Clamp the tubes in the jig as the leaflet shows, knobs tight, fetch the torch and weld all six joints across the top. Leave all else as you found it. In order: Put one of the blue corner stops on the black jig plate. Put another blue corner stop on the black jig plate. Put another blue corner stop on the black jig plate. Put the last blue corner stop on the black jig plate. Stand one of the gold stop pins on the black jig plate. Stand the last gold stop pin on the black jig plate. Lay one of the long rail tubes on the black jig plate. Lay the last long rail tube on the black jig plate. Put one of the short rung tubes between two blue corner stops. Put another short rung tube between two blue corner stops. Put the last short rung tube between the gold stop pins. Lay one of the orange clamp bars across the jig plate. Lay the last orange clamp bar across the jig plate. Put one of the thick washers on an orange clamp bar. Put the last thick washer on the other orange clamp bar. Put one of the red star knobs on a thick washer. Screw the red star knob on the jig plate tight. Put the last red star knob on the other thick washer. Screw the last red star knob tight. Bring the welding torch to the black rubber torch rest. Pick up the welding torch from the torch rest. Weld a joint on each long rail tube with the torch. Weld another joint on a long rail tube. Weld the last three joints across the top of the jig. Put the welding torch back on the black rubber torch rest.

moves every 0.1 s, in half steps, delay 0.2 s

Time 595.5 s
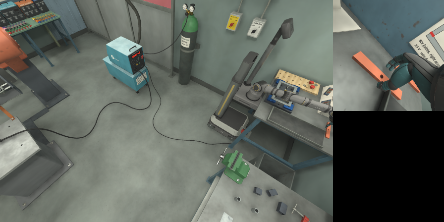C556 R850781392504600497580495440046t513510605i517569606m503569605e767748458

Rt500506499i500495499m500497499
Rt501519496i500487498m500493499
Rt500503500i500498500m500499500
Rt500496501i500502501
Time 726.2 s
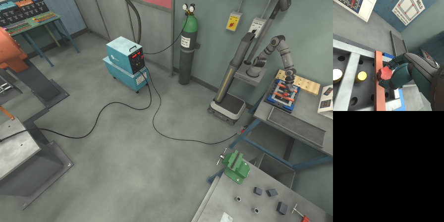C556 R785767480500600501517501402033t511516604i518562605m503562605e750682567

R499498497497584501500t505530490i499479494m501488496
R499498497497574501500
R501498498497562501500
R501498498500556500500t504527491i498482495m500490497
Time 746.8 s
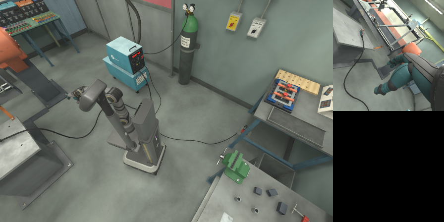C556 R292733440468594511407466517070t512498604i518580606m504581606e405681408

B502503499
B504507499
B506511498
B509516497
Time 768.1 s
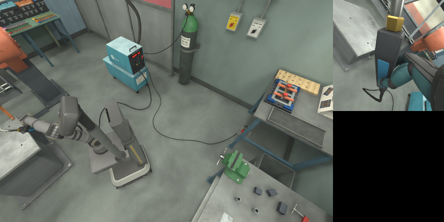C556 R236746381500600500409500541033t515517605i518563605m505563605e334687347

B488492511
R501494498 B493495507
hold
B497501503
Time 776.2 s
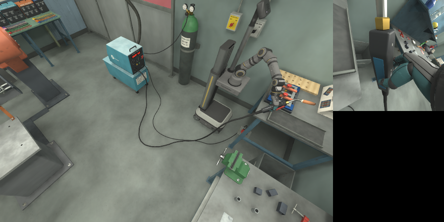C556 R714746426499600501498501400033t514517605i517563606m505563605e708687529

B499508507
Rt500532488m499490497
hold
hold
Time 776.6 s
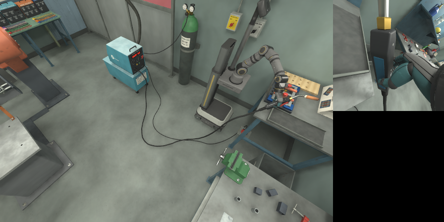C556 R724746434499600501502501400033t515517604i517563606m505563605e713687537

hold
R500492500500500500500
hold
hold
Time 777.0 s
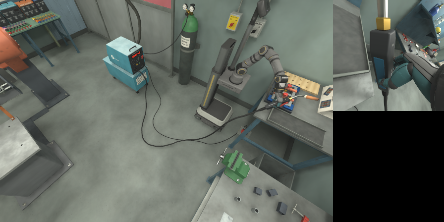C556 R724746434499600501502501400033t513517604i517563606m503563605e713687536

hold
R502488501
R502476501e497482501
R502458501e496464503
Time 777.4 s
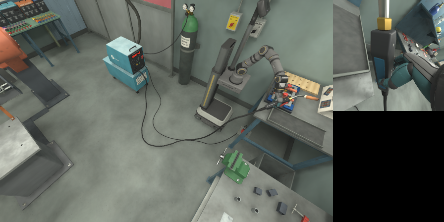C556 R723746433499600501501501400033t513517604i517563606m503563605e713687536

R500438500e496448503
R500428500t500531488e496442503
R500426500e496440503
R502428501e496440503
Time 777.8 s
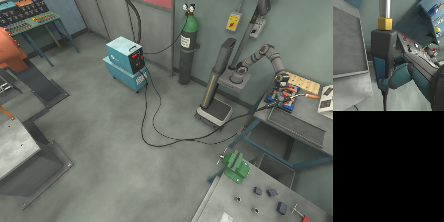C556 R723740434499600501501501400033t513517604i517563606m503563605e713681536

R502436501e499440502
R502448501e502442501
hold
hold
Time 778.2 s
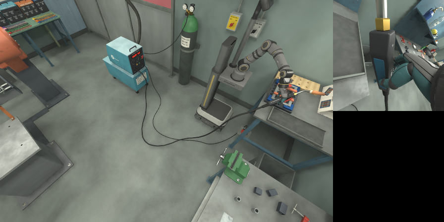C556 R723731434499600501501501400033t512517604i517563606m503563605e713674537

hold
hold
hold
hold
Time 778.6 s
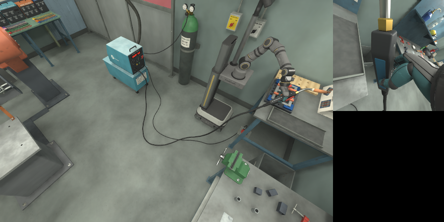C556 R723728434499600501501501400033t512518604i517563606m503563605e713669536

hold
hold
hold
hold
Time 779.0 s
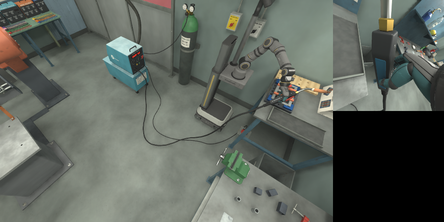C556 R723728434499600501501501400033t512518604i517563606m503563605e713669536

hold
hold
hold
R502496501498500499500
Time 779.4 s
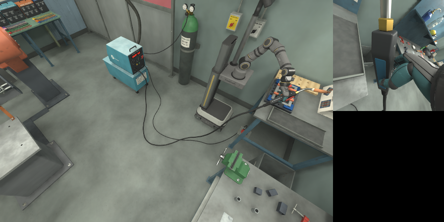C556 R723728434499600501501501400033t512518604i517563606m503563605e713669536

R509510500498510499500
R519530503498520499500
R532554504498534499500
R542572507498544499500
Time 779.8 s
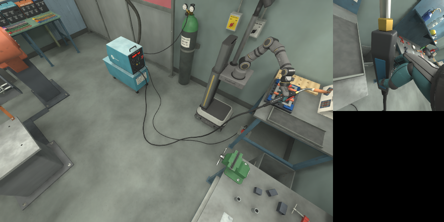C556 R724729434500600501499501400033t512518604i517563606m503563605e715670537

R548584508498550499500
R548590508497552501500
R547594505496552498500
R548594504496548498500
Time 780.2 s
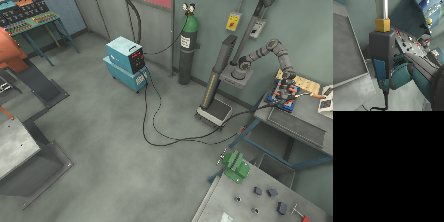C556 R730741435501600501477501403033t510518604i517563606m503564605e728678537

R541586500496538495500
R533574498495526493500
R526560494496516491500
R522552494496510491500
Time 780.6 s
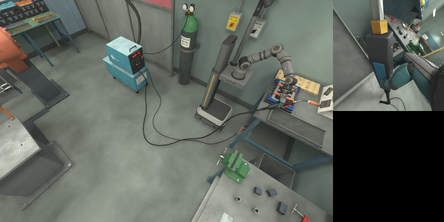C556 R737756435502600499454500411033t508518604i518563606m504564605e740689535

R518546492496506491500t508531489i500479494m500488496
R518546492496504491500
R519544490494504490500t510531489
R519546490496504491500
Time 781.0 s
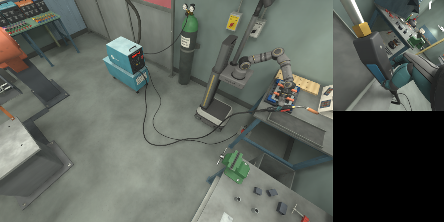C556 R741765434506600496449500414033t506518604i518562606m504565604e743694533

R516542491496504491500t511532488
R515538493496504491500
R510526494
R506514497t512532488i498480494
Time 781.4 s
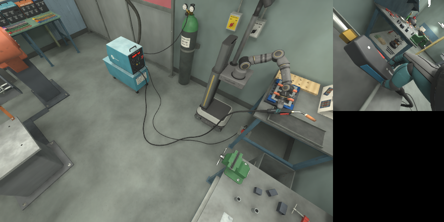C556 R744772432510599494447500415033t507518604i519562606m504565604e744698531

hold
hold
hold
Rt513532488m499488498
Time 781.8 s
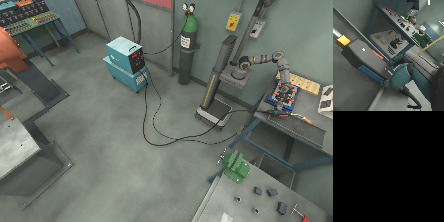C556 R745775432512599492447500415033t507517604i519562606m504565604e745699531

Rt511493500i500513500m500513500
Rt510477500i500511501m501516502
Rt510475500i501517500m502516501
R498502499t509478499i502517498m501517499
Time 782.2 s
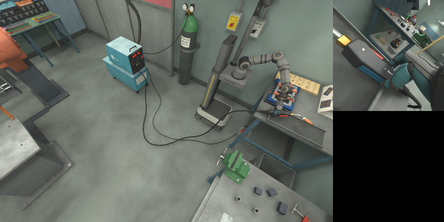C556 R745775432512599492447500415035t508517604i519563606m503566604e745699531

R497504501499500502500t510481496i502516497m500514499
Rt510485494i501516495m499508499
Rt506490496i501516494m499502501
Rt503496498i500515493
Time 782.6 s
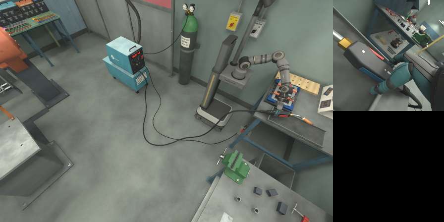C556 R745775431512599492446500416080t522490603i520584605m505588604e745699531

Ri501514493
Ri500511493
Ri501510493
Ri500507494
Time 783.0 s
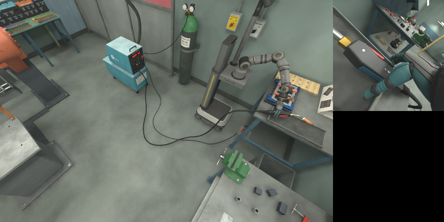C556 R745775432512599492447499415080t528481599i521603597m504590605e745699531

Ri501507494
Ri501505495
Ri501505495
R502500496494498499500i500505494
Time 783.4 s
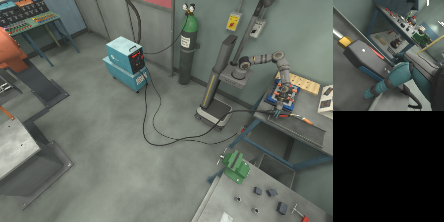C556 R745775432511599492447499415080t529481599i522613590m504590605e745699531

R507502495484496496500i500505494
R511506492473492495500
R515508490465490492500i501505494
R516512488460490494500i501505494
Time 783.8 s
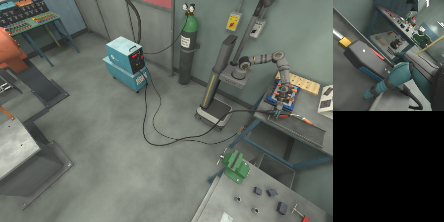C556 R745775431512599489447497415080t529481599i522616586m504590605e745699532

R516512488458490493500i501505494
R518514487458488493500
R520520484458488493500i500502498
R518528480465490492500
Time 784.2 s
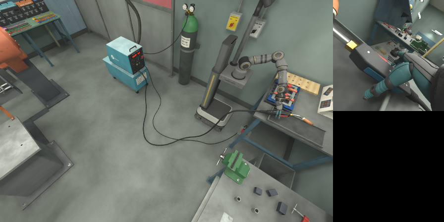C556 R748777429517593469452480415080t529481599i523621581m504590605e749704537

R516534479475494496500i500499501
R512534479i500499501
R510532482i500499501
R507524488
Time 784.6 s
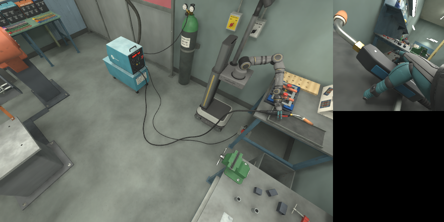C556 R751781425522586454455467417080t529481599i523622580m504590605e752713537

R504514493
Rt500502501
Rt499503501
Rt499504501
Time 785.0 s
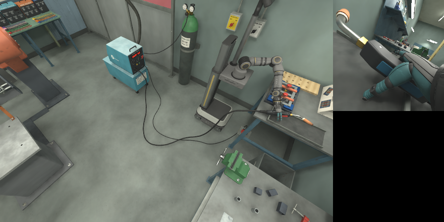C556 R752783424522585452455466417080t529480599i523621581m504590605e752715536

Rt499505501
Rt504506502
R500510496t502507503
Rt500506503
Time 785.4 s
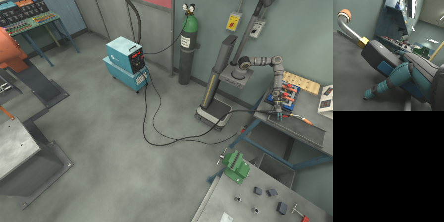C556 R752784424523585453455466417080t528481599i523621581m504590605e752714536

Rt503494497m500489500
Rt504493496m500483501
Rt506493495m499485501
Rt509495495m499484499
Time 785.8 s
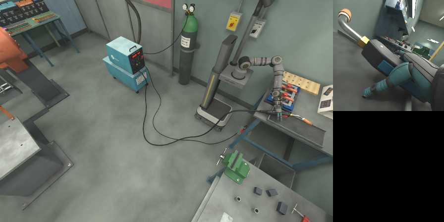C556 R752784424523585453455466417080t532481599i523621581m504584606e752715536

Rt506497497m500484497
Rt504498498m501484497
Rt503504501m501485495
Rt505510503m501486494
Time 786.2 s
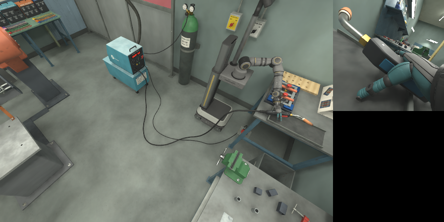C556 R752785423522585453455466417080t541477595i523621581m503564604e752716536

Rt506517503m500486493
Rt506518503m500487492
Rt505513501m500488491
Rm500489490
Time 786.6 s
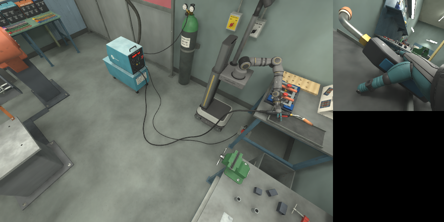C556 R752785423522585452455465418080t546485597i523621581m504549599e752717536

Rm500490490
Rm500491489
Rm501492489
hold
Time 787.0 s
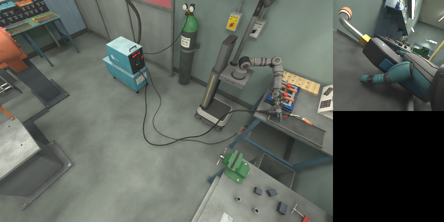C556 R752785423522585452455465417069t551496598i523621581m504534587e752716536

Rm500493489
R501498498m500494489
hold
hold
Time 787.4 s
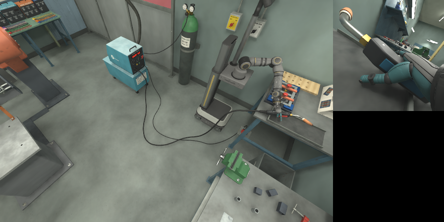C556 R752785423522585452456465417068t551495597i523621581m505531580e752716536

Rt500504501
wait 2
Rt488507505m500495489
hold
Rt491506504
Rt499504501
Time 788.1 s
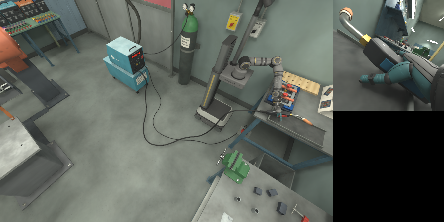C556 R752785423523585452456465417067t550496598i523621581m504531577e752716536

Rt503503499
hold
hold
hold
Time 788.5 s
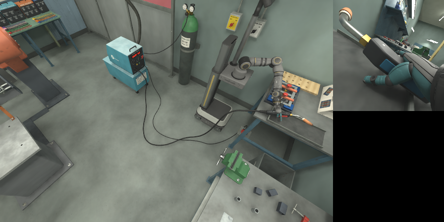C556 R752785423523585452455466417063t546500599i523621581m504531576e752716536

hold
Rt490506504m500495489
Rt490515504
hold
Rt498511500
R498496499t501506500
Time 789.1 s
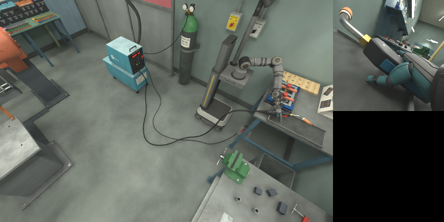C556 R752785423523585452455466417056t539508602i523621581m505532575e752716536

hold
Rt501501500
hold
hold
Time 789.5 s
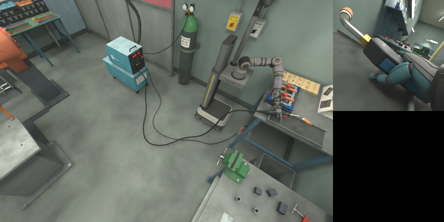C556 R752785423523585452456465417054t541510601i523621581m505531575e752716536

Rt489515503m500495489
Rt489518503
hold
Rt498513500
Rt501512499
Rt503511499
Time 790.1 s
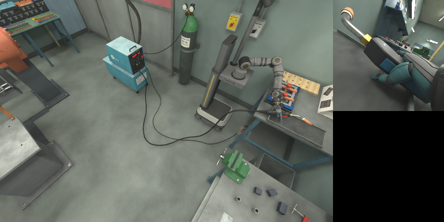C556 R752785423522585452456465417049t533515604i523621581m505532575e752716536

Rt502510499
hold
hold
Rt496518499m500496489
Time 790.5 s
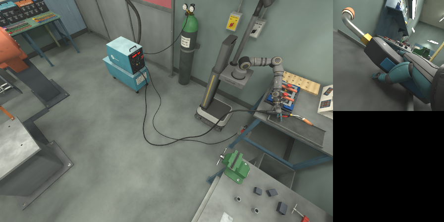C556 R752785423523585452456465417048t535516604i523621581m505532574e752715535

Rt496520498
hold
Rt499517498
hold
Rt500516498i500499501
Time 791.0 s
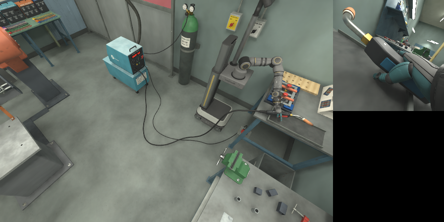C556 R752785423522585453457465417045t532519605i523621581m505533574e752715535

Rt500517498
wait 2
R503490504509502496500
R503480506521504491500
R505466512534504484500
R506454515545502481500
R507446517550500479500
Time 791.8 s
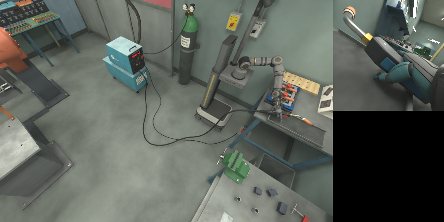C556 R752784423525587457456470415046t533518605i523620582m505533574e749708532

R506440519554498480500
R503436520556496481500i500501499
R501436523558494482500i500502498
R498432524558490482500t497514499
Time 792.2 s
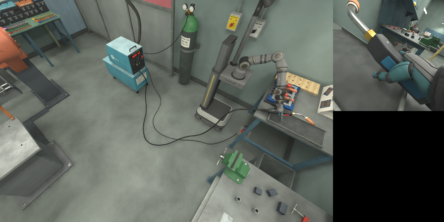C556 R754779426535590475454493411044t535520605i523620582m504534575e739694526

R497434526558488482500
R495436527557486483500
R493440530559484484500t498516498i500501498
R488442534558480486500
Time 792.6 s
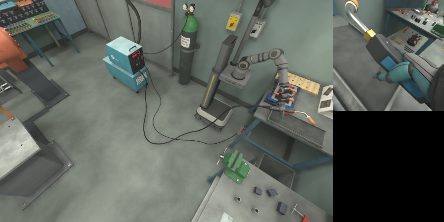C556 R755769431548588505461526412047t534519605i523622580m504534575e723682519

R483442539558478486500
R477442547557476488500
R471442553556474490500i500496505
R466442559554472493500i499494508
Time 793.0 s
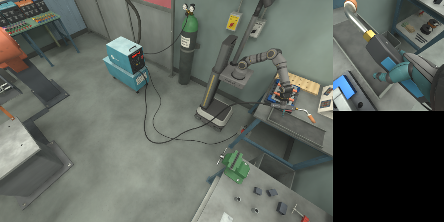C556 R753761437554577533475553419046t533520605i523623578m504534575e716681514

R461444567553470495500i499493508
R460444581554470502500i499493508e490504490
R461446597552472510500t500516498i500496504
R468452612545478522500i500501498
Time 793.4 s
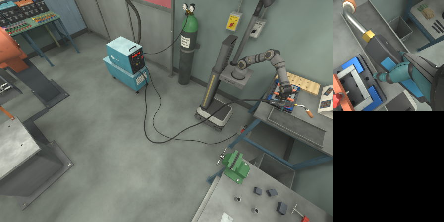C556 R749753445553564556490570430044t532519605i522618584m504534575e712680512

R478460627538486535500
R488466635530494546500i500505495
R494474640523500554500i500505494
R499478639519504556500i500505494
